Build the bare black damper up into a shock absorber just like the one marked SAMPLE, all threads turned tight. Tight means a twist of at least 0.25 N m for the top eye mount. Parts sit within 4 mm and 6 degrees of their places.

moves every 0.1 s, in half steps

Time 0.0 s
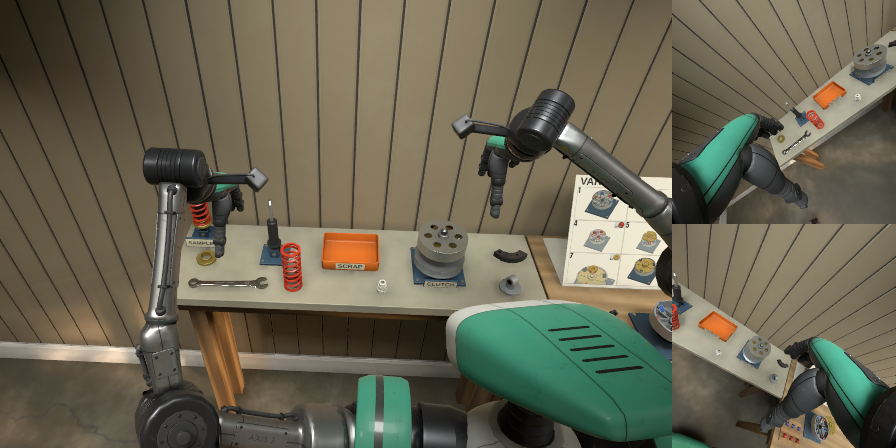C541 R567626419499600500510500599096t515488623i521606624m504606625r487607622l472604602e631625368 L453638407500600500491500400096t515512623i521394624m504394625r487393622l472396602e449650325

hold
B500502500
B502507499
L498500499 B504514498
B506521496
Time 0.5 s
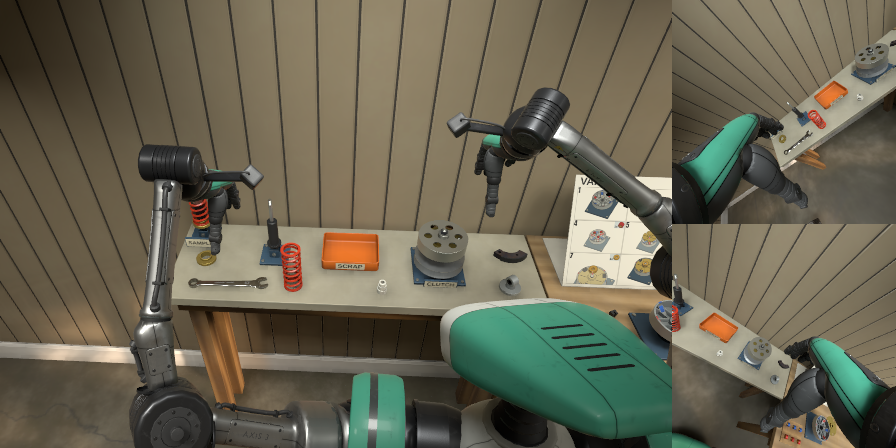C541 R566626420499600500510500599096t515488623i521606624m504606625r487607622l472604602e628625369 L452637408500600500491500400096t515512623i521394624m504394625r487393622l472396602e446650327

B507528495
B509534495
B511540494
B512545492
B513551491
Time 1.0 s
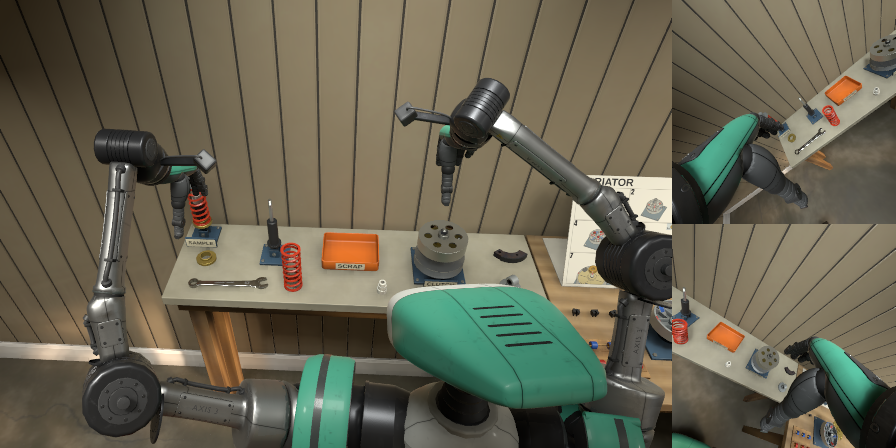C541 R546626428499600500513500599096t515488623i521606624m504606625r487607622l472604602e611625374 L432638419500600500488500401096t515512623i521394624m504394625r487393622l472396602e427650337

B515555491
B516559491
R498500501 B517562490
B517565489
B518566489
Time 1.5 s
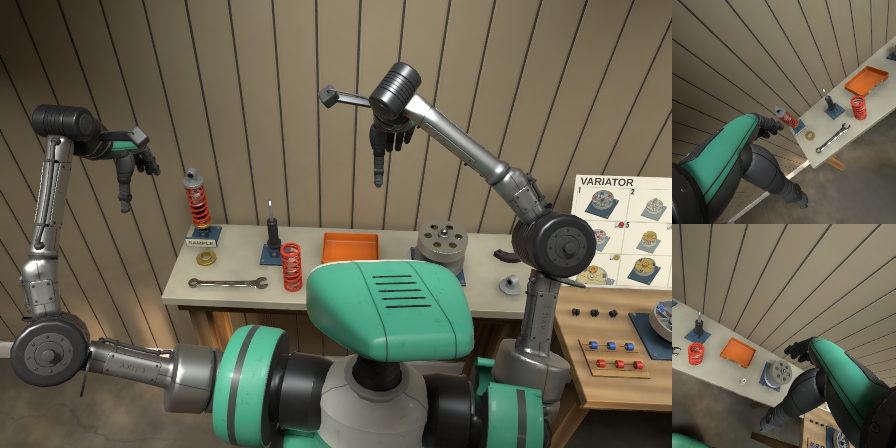C541 R518626441499600500517500599096t515488623i521606624m504606625r487607622l472604602e582625384 L404638437500600500485500401096t515512623i521394624m504394625r487393622l472396602e397650354

B518567489
B518567490
B518566490
B518565489
B517563489
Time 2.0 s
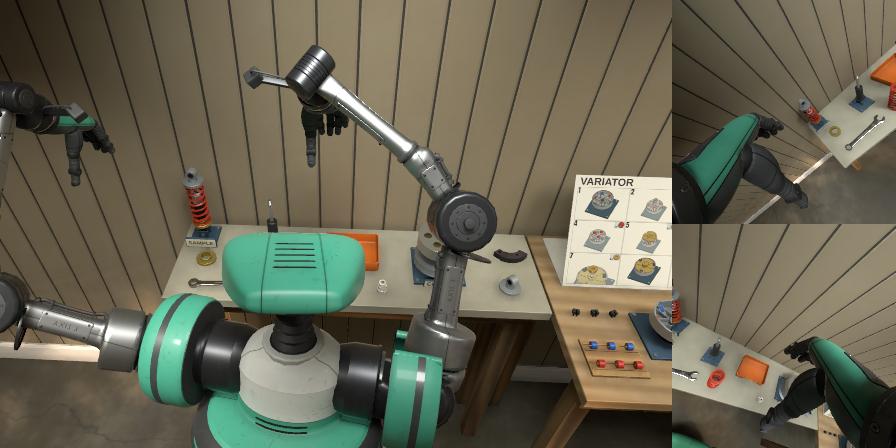C541 R491626455499600500520500598096t515488623i521606624m504606625r487607622l472604602e550625397 L377638455500600500481500402096t515512623i521394624m504394625r487393622l472396602e364650374

B516560490
B515556491
B514552492
B512547493
B511541493
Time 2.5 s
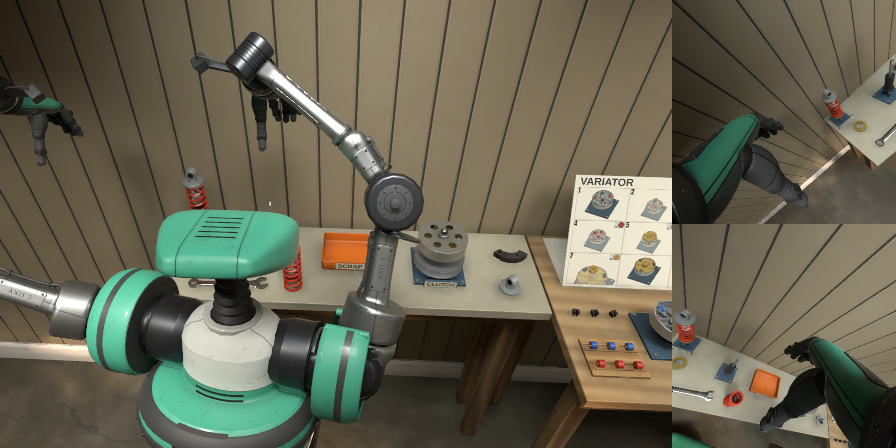C541 R465626470499600500524500597096t515488623i521606624m504606625r487607622l472604602e524625409 L351638473500600500477500403096t515512623i521394624m504394625r487393622l472396602e338650392

B509535494
B508529495
B506523496
B504516498
B502509499
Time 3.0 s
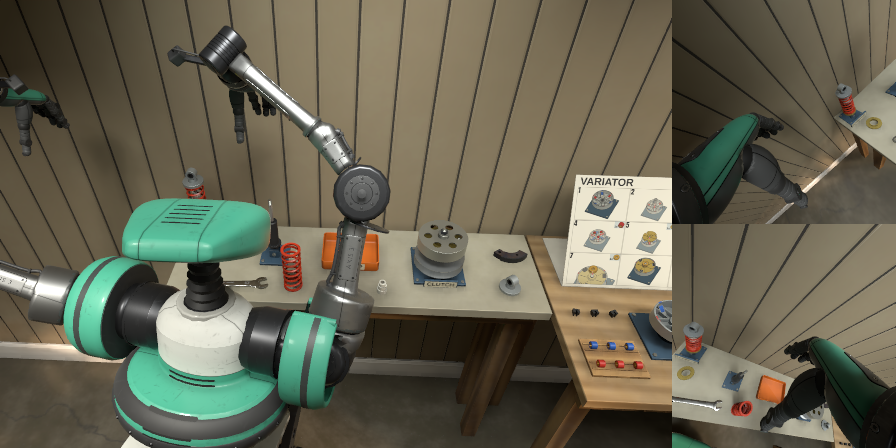C541 R455626476500600500525500597096t515488623i521606624m504606625r487607622l472604602e511625415 L341638481500600500476500403096t515512623i521394624m504394625r487393622l472396602e325650401

hold
hold
hold
hold
hold
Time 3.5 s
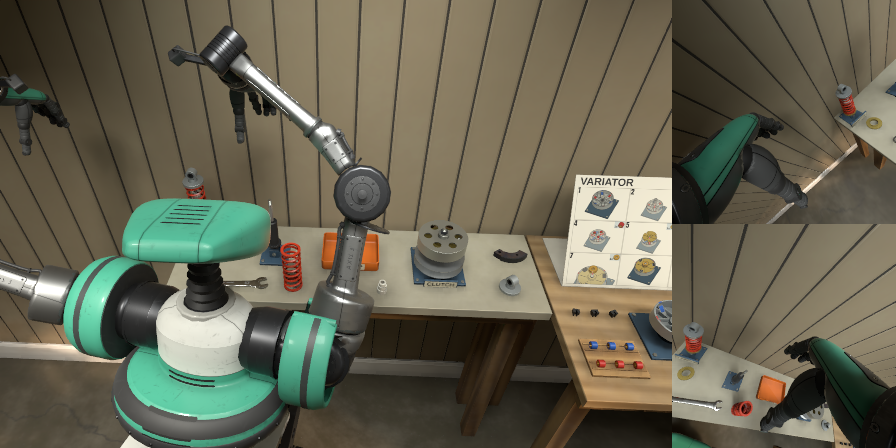C541 R456626475499600500525500597096t515488623i521606624m504606625r487607622l472604602e511625415 L341638481500600500476500403096t515512623i521394624m504394625r487393622l472396602e324650401

hold
hold
hold
hold
Li501500500r500507501l500501500
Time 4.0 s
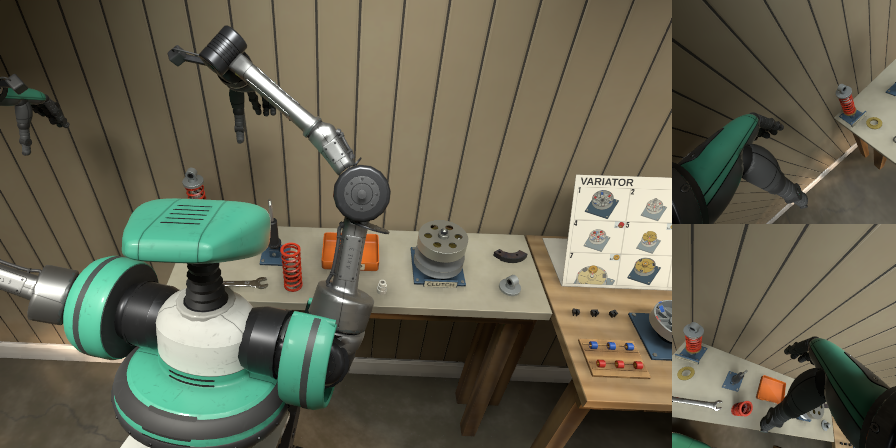C541 R456626475499600500525500597096t515488623i521606624m504606625r487607622l472604602e511625415 L341638481500600500476500403096t515512623i521394624m504394625r487393622l472396602e324650401

Li502500500m501500500r500533498l502518507
Lm502500500r502562474l505549500
Li502500500r502556453l507563475
Lr503532451l505546452
Ll503518460
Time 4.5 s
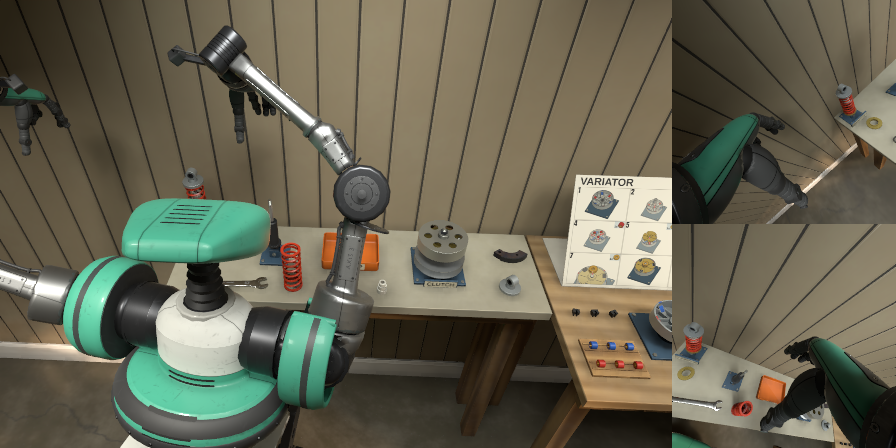C541 R456626475499600500525500597096t515488623i521606624m504606625r487607622l472604602e511625415 L341638481500600500476500403096t515512623i524395624m506394625r490459580l478461582e324650401

Lr500501490l500500480
Ll501500496
R509504496500498500500 L508510500500494500500t500495501i500508501m500505500r500500496l501499497
R530510489500494500500 L524532504500482500500t500490501i500514501m500511500
R554518481500490500500 L542550507499472502500t500489501i500514501m500512500l500499498
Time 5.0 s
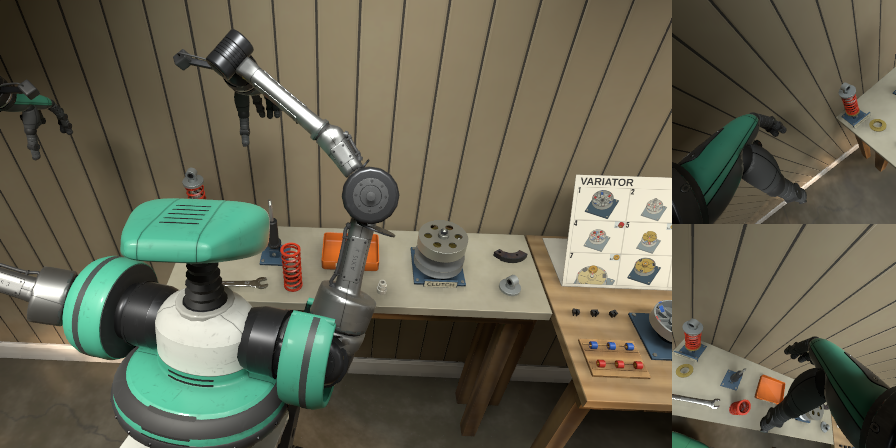C541 R459628474500600500522500597096t515488623i521606624m504606625r487607622l472604602e515626414 L344643482500600500485500401087t515505624i524406626m506401625r490460567l479461560e323651400

R575524474500488500500 L554560508499466502500t500488500i500504500m500512500
R587528469500486500500 L556566506500464500500t500495500i500503500m500505500
R589528467498486499500 L557568504500462500500i500499500m501500500e507490475
R587528469498486499500 L554568506500462500500t500492501i500506500m500503500r500499499l500500499e514476477
R587528469498488499500 L554568506500462500500t500498500i500501500m500502500r500499500l501500500
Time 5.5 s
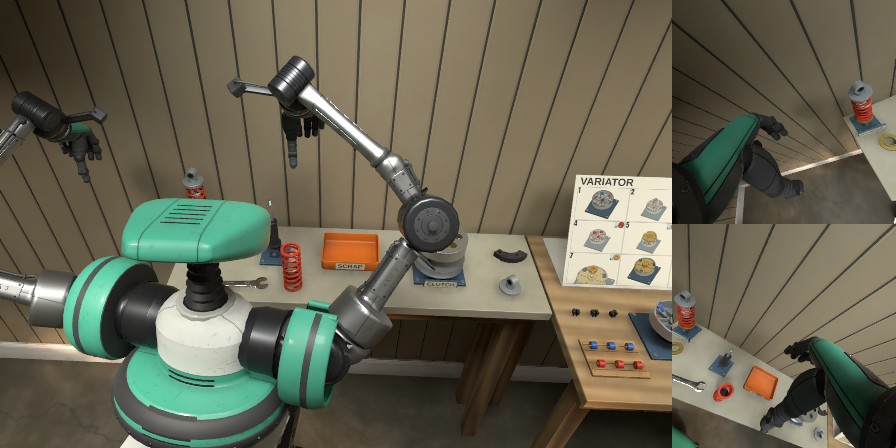C541 R480635467500600501511499599096t515488623i521606624m504606625r487607622l472604602e539636408 L357659484499600499516500401073t515497624i524409626m506408625r490460566l478461559e324650394

R582530470498488499500 L556568508500462500500t500495500i500501500
R575528474498490499500 L556568508500462500500t500502500
R563528479498490499500 L554568506500462500500t500502500
R548530483500490500500e538534466 L552568505500462500500e527460538
R530524489500492500500 L554568508500462500500e521470561
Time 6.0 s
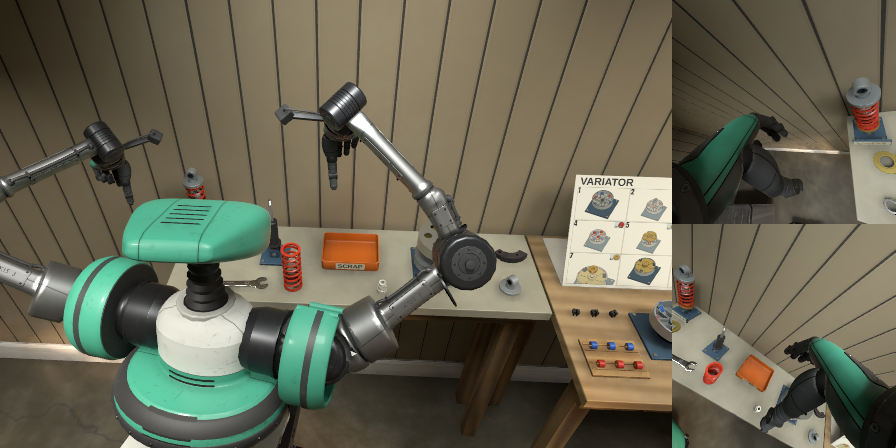C541 R500644460499600501500499600096t515488623i521606624m504606625r487607622l472604602e554648398 L374680486498600499553500415070t515496625i524411626m506410625r490459566l479461560e331639398

R512512495 L554568508501462498500e524474574
L551568509501460498500e530476582
L552570507501460498500e534482591
R500498500 L554568508500462500500e544486594
L554568508500462500500e549494597
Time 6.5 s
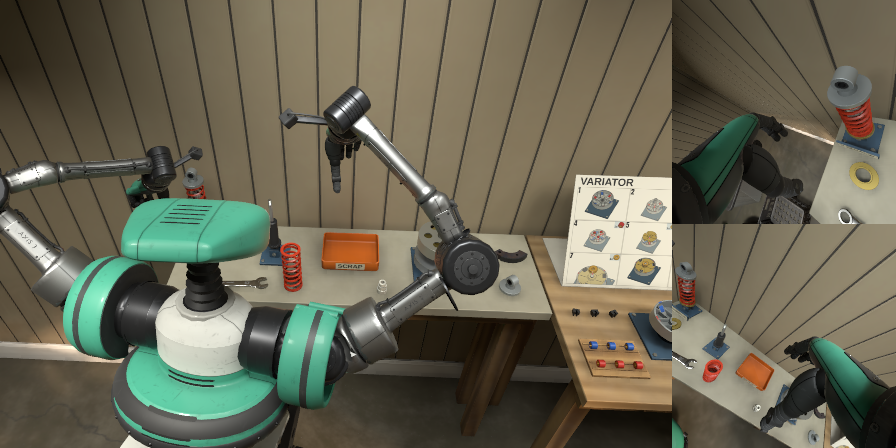C541 R501645460500600500499500600096t515488623i521606624m504606625r487607622l472604602e556649396 L389699488498600499580501440070t515496625i524411626m506410625r490459566l479461560e341632421

L554568508501460498500e550508602
L554568508501460498500e550522602
L552570507498464499500e551534600
R500500500 L554574508498468499500e553540592
L551572509501470498500e552544580
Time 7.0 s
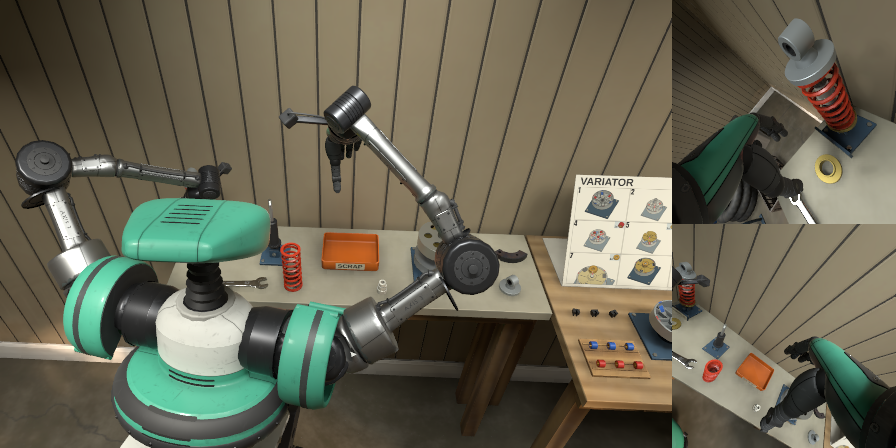C541 R501644460500600500499500600096t515488623i521606624m504606625r487607622l472604602e556649396 L402716490498600498594501467070t515496625i524411626m506410625r490459566l479461560e356638449

L546566506501472498500e542550569
L534554505501474498500e533550554
L522544504500476500500
L512532501500480500500
L506514500
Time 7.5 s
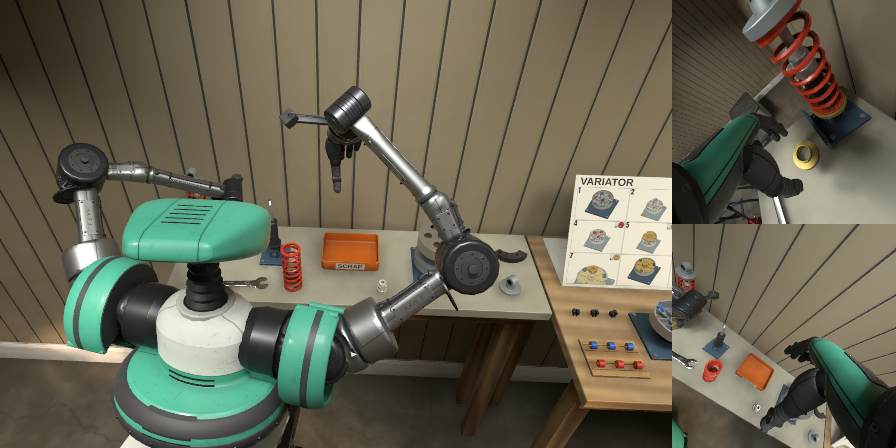C541 R501645460500600500499500600096t515488623i521606624m504606625r487607622l472604602e556649397 L411731492498600498600502491070t515496625i524411626m506410625r490459566l479461560e366648462

hold
hold
hold
hold
L495508511e490518508
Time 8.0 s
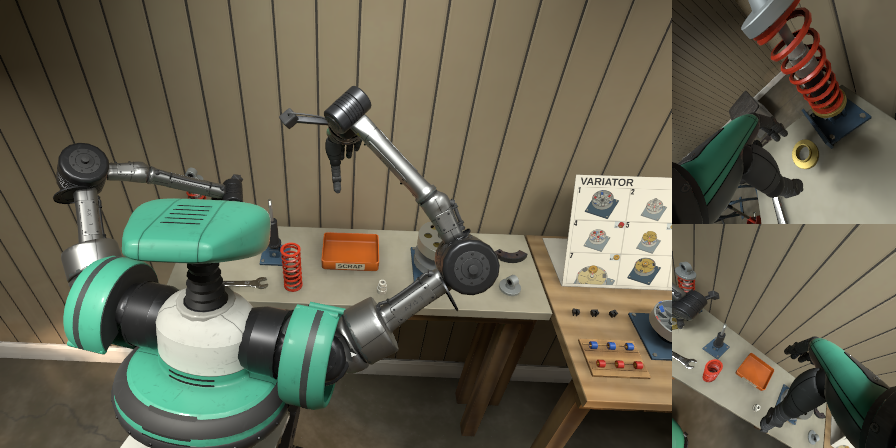C541 R501645460500600500499500600096t515488623i521606624m504606625r487607622l472604602e556649396 L411731491499600498600501491070t515496625i524411626m506410625r490459566l479461560e366648462

L489518520499500498500e482532512
L488530515e489530512
L494536509500500500500e499520510
L499536502e506514510
L502534501e510516511
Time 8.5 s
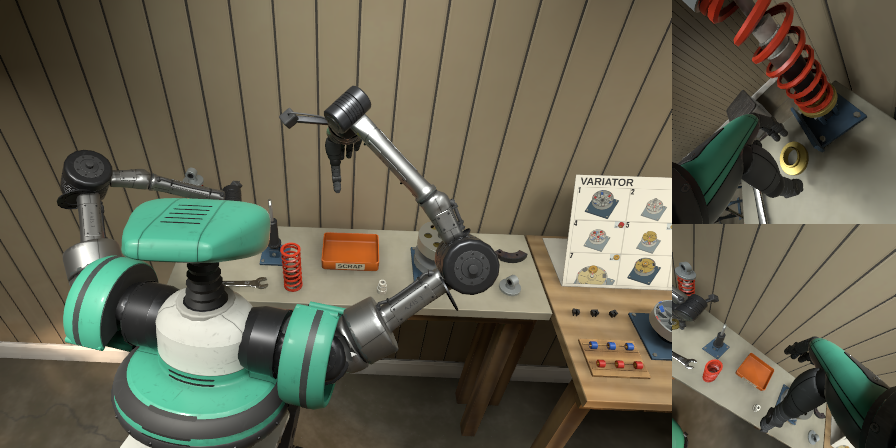C541 R501644460500600500499500600096t515488623i521606624m504606625r487607622l472604602e556649396 L410740495499600497600500491070t515496625i524411626m506410625r490459566l479461560e365655465

L501532498
L498524499
L498512499
hold
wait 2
Lt500498500i500502500m500503500
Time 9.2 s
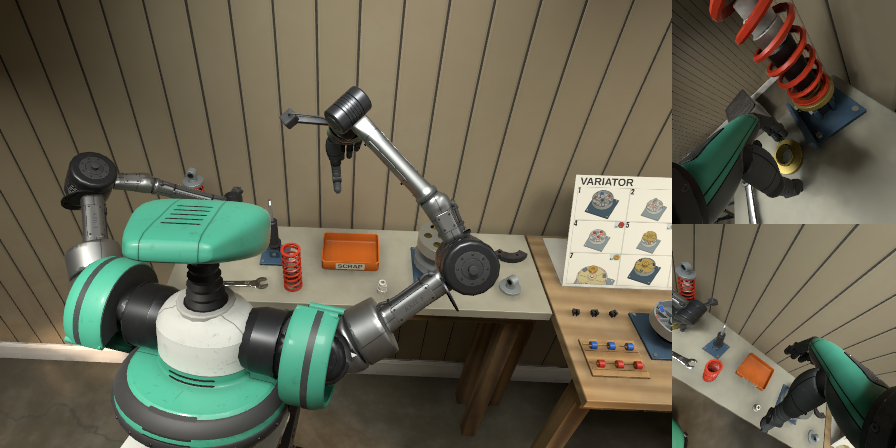C541 R501645460500600500499500600096t515488623i521606624m504606625r487607622l472604602e556649396 L409743495499600498600501491070t515496625i524411626m506411625r490459566l479461560e366657466

Lt500492500i500507500m500508500
Lt500489500i500511500m500512500
Lt500489500i500511500m500512500
Lt500489500i500511500m500511500
Lt500490500i500512500m500497500
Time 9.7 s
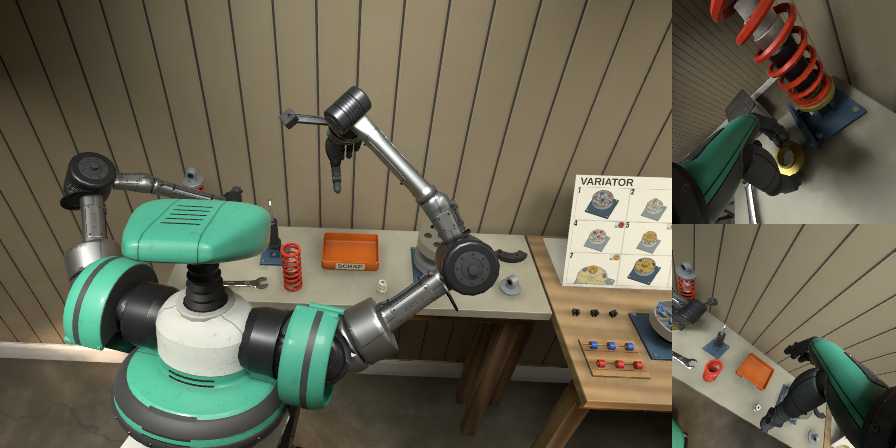C541 R501644460500600500499500600096t515488623i521606624m504606625r487607622l472604602e556649397 L409743495499600498600501491054t515489625i524418626m506422626r490459566l479461560e366657466

Lt500498500i500501500m500501500
Lt500493499i499499499m500504498r500500498l500500498
Lt501489499i499501500m500510498r500500497l500500497
Lt501489499i499502500m500509498
L500502500t501487499i500505500m500510498r500500497l501500497
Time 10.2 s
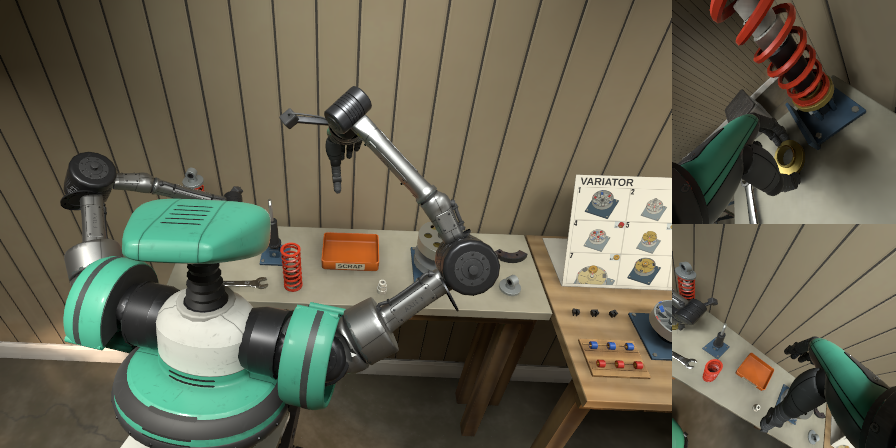C541 R501645460500600500499500600096t515488623i521606624m504606625r487607622l472604602e556649396 L409743495499600498600501491051t515487625i524420625m506422625r490460563l479461557e366657466

L500488500498508499500t501487498i500506499m500510498r500500497
L501470498500518500500
L501448498501528498500t500486498m500510498r500500497l500500498
L503434497501534498500
L508432494500536500500i499504500r500499497l500499498
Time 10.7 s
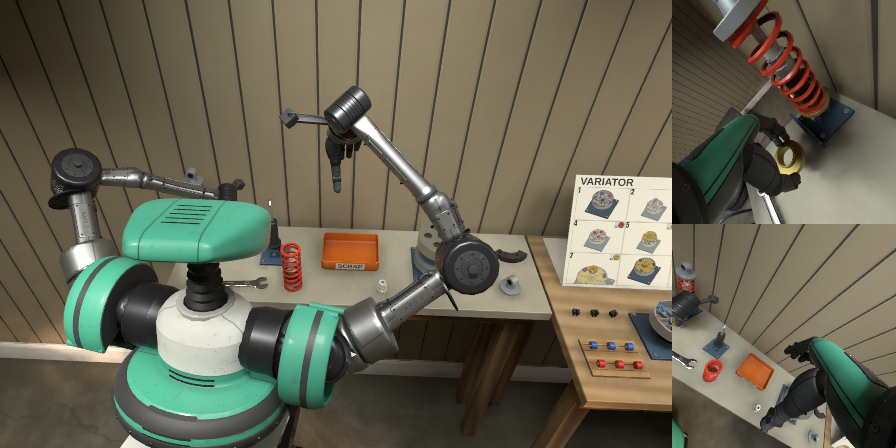C541 R501644460500600500499500600096t515488623i521606624m504606625r487607622l472604602e556649397 L410732494499600498595500469050t515487624i524422625m506423625r490460559l479461554e361652462

L510436492500538500500
L515440489500538500500
L518442486501536498500r500499498l500499498e477486477
L521446483501536498500
L524450479500538500500
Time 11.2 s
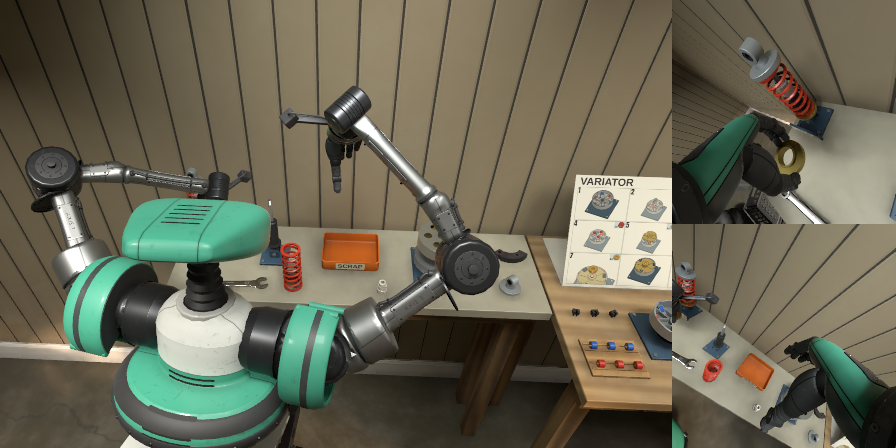C541 R501644460500600500499500600096t515488623i521606624m504606625r487607622l472604602e556649396 L414718491499600498580499440050t515487624i524422625m506423625r490459557l478459551e355646455

L531454477502538501500r499499499l500499499
L536456474501536498500
L538458473501536498500
L540460473500538500500
L541462476500538500500e502492494
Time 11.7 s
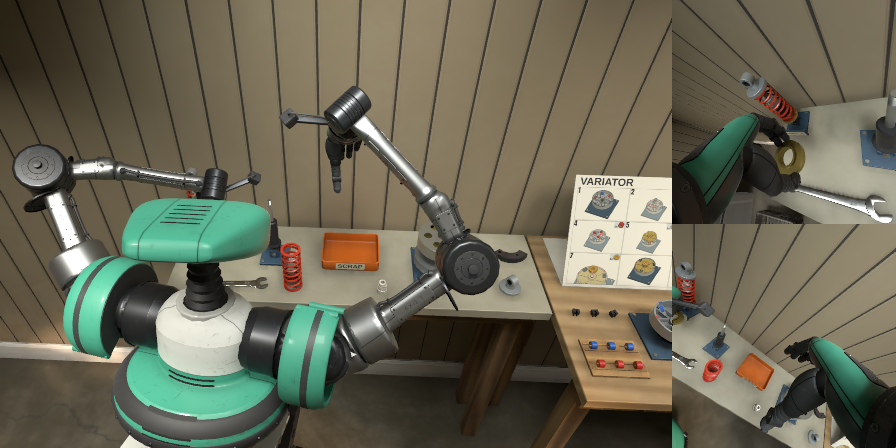C541 R501645460500600500499500600096t515488623i521606624m504606625r487607622l472604602e556649396 L423706484499600499554500416050t515487624i524422625m506423625r489458556l478458551e354642451

L542462482501536498500
L542462490501536498500
L544462499501536498500
L544462505501538498500
L543462511501538498500
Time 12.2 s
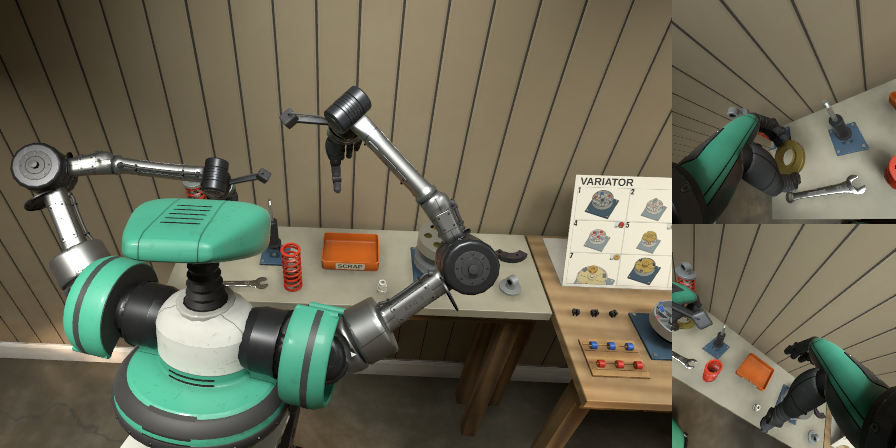C541 R501645460500600500499500600096t515488623i521606624m504606625r487607622l472604602e556649396 L435696482499600499522499403050t515487624i524422625m506423625r489458556l478458551e356640450

L543460519501536498500
L543462526501536498500e510506511
L545462532501538498500e512510516
L548462539501538498500e516508517
L547466541501536498500e518506517
